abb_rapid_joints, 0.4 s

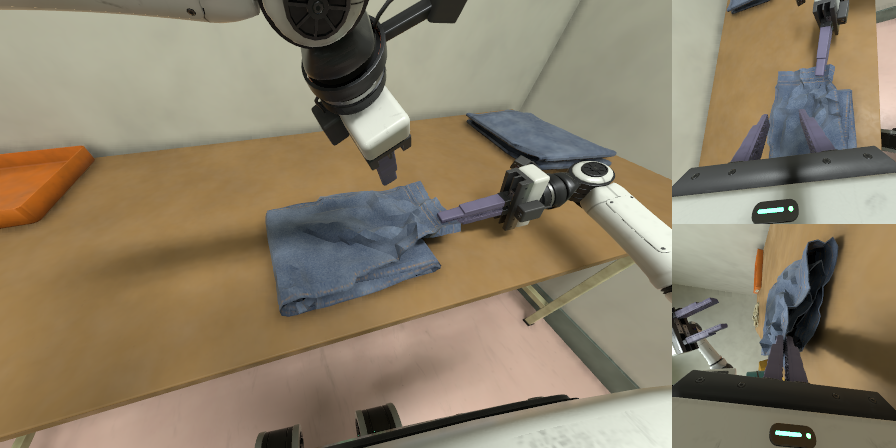R joints 19 60 -8 83 133 -91 9, 436 -294 858, 7 95 -30, -2 -30 -95, 5. L joints 123 8 -95 98 92 -61 18, 459 -137 995, 46 -41 -79, -88 -29 -37, 56. Torso joints 216. Base. Head -10 46. Camera 149 -14 1186, 68 -12 -72, -17 -98 0
T_ROB_R: MoveAbsJ [19.3,60.5,-8.2,82.5,132.9,-90.7,8.7], vmax, fine, tool0;
T_ROB_R: g_MoveTo 4.8;
T_ROB_L: MoveAbsJ [123.2,8.4,-94.7,98.4,92.3,-61.3,18.3], vmax, fine, tool0;
T_ROB_L: g_MoveTo 56.0;
Set_torso [216.3];
Set_base [0.0,0.0,0.0];
Set_head [-10.0,46.0];

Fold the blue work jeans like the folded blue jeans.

T_ROB_R: MoveAbsJ [19.3,60.7,-8.3,82.7,132.7,-90.7,8.8], vmax, fine, tool0;
T_ROB_R: g_MoveTo 0.1;
T_ROB_L: MoveAbsJ [123.2,8.5,-94.7,98.5,92.3,-61.4,18.3], vmax, fine, tool0;
